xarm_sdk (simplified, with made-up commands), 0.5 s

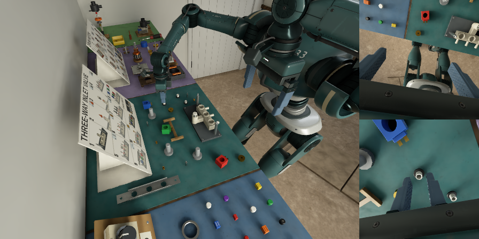R 483 -268 41, 0 0 -100, -36 -93 0, 26. L 316 157 317, 0 0 -100, 0 -100 0, 110. Base. Camera 636 442 617, -22 -67 -71, -94 34 -3
right.set_servo_cartesian([483.1, -267.7, 40.8, -179.9, -0.2, -21.0])
right.set_gripper_position(204)
left.set_servo_cartesian([315.7, 157.3, 317.0, 179.9, 0.0, 0.1])
left.set_gripper_position(850)
base.move(0.0, 0.0, 0.0)

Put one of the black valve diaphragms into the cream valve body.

right.set_servo_cartesian([483.2, -267.0, 20.4, -180.0, -0.2, -20.9])
right.set_gripper_position(185)
